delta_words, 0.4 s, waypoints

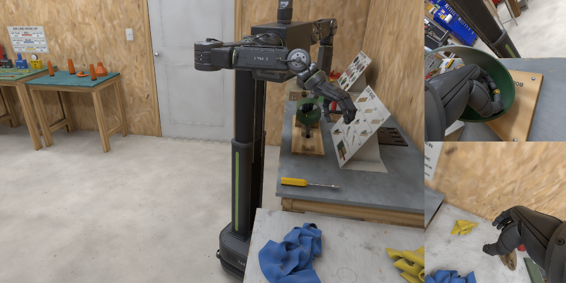R 359 343 843, 16 98 -13, 77 -21 -60, 45, tips 12 11 105, 18 67 105, 3 68 105, -11 68 102, -23 70 92. L 535 658 1722, -1 100 2, 76 -1 65, 5, tips 14 -26 91, 15 -49 92, 5 -37 56, -8 -35 50, -18 -34 45. Base. Camera 1595, -1 43 90, 100 3 0

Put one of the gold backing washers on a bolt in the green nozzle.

R right 0 close 1t500500500m500500500r500500500 L down 2 tipaway 0 close 5t500497499i500503499m500500500l500500499 B500500500
